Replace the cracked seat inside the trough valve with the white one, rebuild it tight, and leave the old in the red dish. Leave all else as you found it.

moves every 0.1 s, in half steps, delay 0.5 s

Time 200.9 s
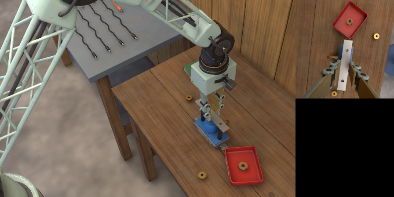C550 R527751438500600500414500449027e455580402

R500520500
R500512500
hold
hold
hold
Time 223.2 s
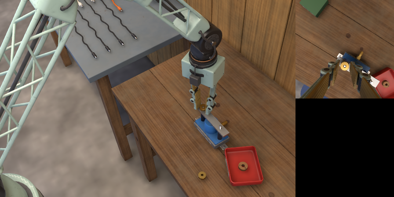C550 R521755449500600500592500460035e453582410

R500500500500416500500
R500500500500416500500
R500500500500416500500
R500500500500416500500
R500500500500416500500
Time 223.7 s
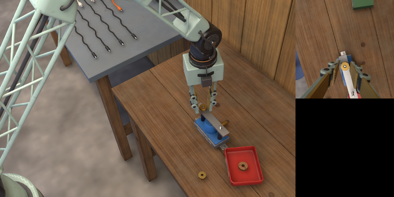C550 R521755449500600500594500535035e453582409

R500500500500416500500
R500500500500416500500
R500500500500416500500
R500500500498416500500
R500500500498416500500
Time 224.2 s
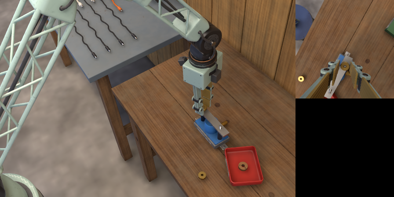C550 R521755449500600500543500590035e453582409

R498500500500416500500
R500500500500416500500
R500500498500416500500
R500500500500416500500
R500500500500416500500
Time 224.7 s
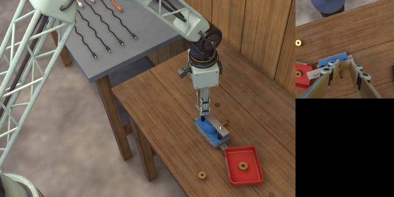C550 R521755449500600500468500595035e453582409

R500500500500416500500
R500500500500416500500
R500500500500416500500
R500500500500416500500
R500500500500416500500
